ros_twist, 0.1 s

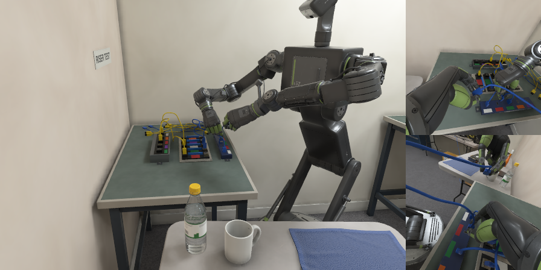R 378 -245 86, -30 19 -94, 51 86 1, 0, tips 15 36 124, 17 55 125, 7 45 63, -10 43 56, -22 42 51. L 430 -116 187, -24 -64 -73, -94 35 -1, 12, tips 15 -31 125, 24 -59 125, 6 -58 125, -10 -43 56, -22 -42 50. Base. Camera 1169 701 553, -55 -76 -35, -81 59 -1

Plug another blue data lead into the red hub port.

right_twist: {linear: {x: -0.010, y: 0.020, z: -0.051}, angular: {x: 0.00, y: 0.00, z: 0.00}}
right_gripper: {position: 0.000}
right_thumb: {thumb_x: 0.000, thumb_y: 0.000, thumb_z: 0.000}
right_index: {index_x: 0.000, index_y: 0.000, index_z: 0.000}
right_middle: {middle_x: 0.000, middle_y: 0.000, middle_z: 0.000}
right_ring: {ring_x: 0.000, ring_y: 0.000, ring_z: 0.000}
right_little: {little_x: 0.000, little_y: 0.000, little_z: 0.000}
left_twist: {linear: {x: 0.000, y: 0.000, z: 0.000}, angular: {x: 0.00, y: 0.00, z: 0.00}}
left_gripper: {position: 0.000}
left_thumb: {thumb_x: 0.000, thumb_y: 0.000, thumb_z: 0.000}
left_index: {index_x: 0.000, index_y: 0.000, index_z: 0.000}
left_middle: {middle_x: 0.000, middle_y: 0.000, middle_z: 0.000}
left_ring: {ring_x: 0.000, ring_y: 0.000, ring_z: 0.000}
left_little: {little_x: 0.000, little_y: 0.000, little_z: 0.000}
cmd_vel: {linear: {x: 0.000, y: 0.000}, angular: {z: 0.00}}
